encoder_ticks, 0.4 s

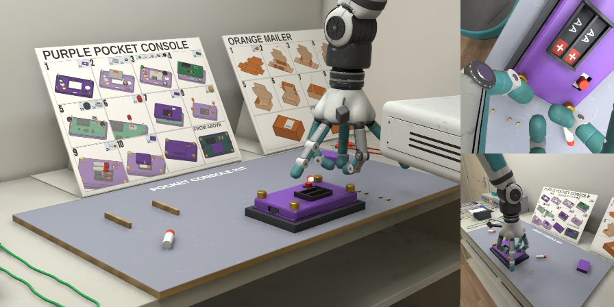R joints -16 18 137 4 25 15, 396 103 77, -2 2 -100, 100 -5 -2, 23, tips 0 -20 133, 113 -36 129, 12 16 133, -11 16 132, -112 -36 129. Torso joints 709. Base. Camera -617 859 424, 86 -45 -25, -46 -89 2
1869,2256,3606,2088,2336,2221,23,0,-20,133,113,-36,129,12,16,133,-11,16,132,-112,-36,129,709,0,0,2048

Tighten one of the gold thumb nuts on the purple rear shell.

1877,2272,3579,2110,2350,1654,23,0,-20,132,113,-36,129,12,16,133,-11,16,132,-113,-37,130,709,0,0,2048
